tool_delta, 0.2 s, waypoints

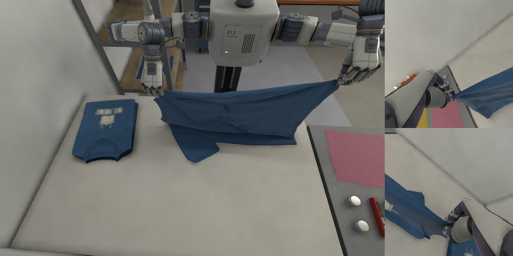R -142 575 536, 1 100 7, -7 7 -99, 0, tips 15 32 124, 21 47 124, 5 46 125, -12 47 122, -28 49 109. L 485 462 476, 0 100 0, 8 0 100, 0, tips 15 -42 125, 22 -52 126, 4 -48 126, -12 -47 122, -28 -49 109. Base. Camera 1641, -2 84 54, 100 2 0

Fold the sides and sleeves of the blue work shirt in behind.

R500488493502500500500t505539481i497479489m500489494l500500500 L500514489499500500500t506460476i497524488m501512492l500500500 B500500500
